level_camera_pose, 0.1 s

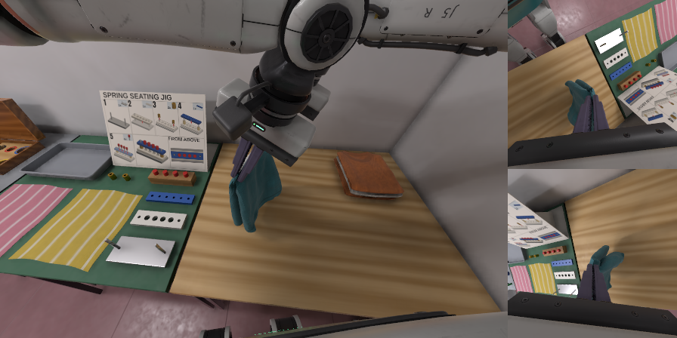R 28 258 352, -35 93 11, 84 36 -40, 3. L -29 254 236, -30 93 20, -84 -36 40, 6. Base. Head -7 46. Camera 1282, 0 72 70, 100 0 0
R507564338465593511584536460003 L493563309470593520416464540006 B500500500 E500500

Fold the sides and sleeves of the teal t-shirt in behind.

R508562344460590518577544454003 L491561316465590527422457546004
